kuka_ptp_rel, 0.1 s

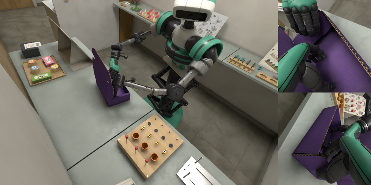R joints 41 41 -39 105 66 -54 -67, 553 -96 870, 59 4 -80, -4 100 2, 23, tips 15 17 124, 20 55 125, 4 55 123, -12 52 122, -27 54 109. L joints 55 14 -38 70 66 -78 -60, 577 23 837, 12 -1 -99, -4 100 -1, 67, tips 14 -4 124, 21 -86 125, 4 -86 125, -13 -88 122, -27 -88 110. Torso joints 237. Base. Camera 779 672 1574, -37 -57 -73, -89 45 11

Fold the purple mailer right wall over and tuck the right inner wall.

R: PTP_REL {A1 -0.16, A2 0.04, A3 -0.04, A4 0.18, A5 -0.17, A6 0.09, A7 0.13}
R: GRIP(0.0)
R: SET_thumb({thumb_x 0.9, thumb_y 3.9, thumb_z -0.2})
R: SET_index({index_x -0.2, index_y -2.1, index_z -0.5})
L: PTP_REL {A1 -0.03, A2 0.04, A3 0.01, A4 0.08, A5 0.01, A6 -0.01, A7 0.02}
L: GRIP(63.9)
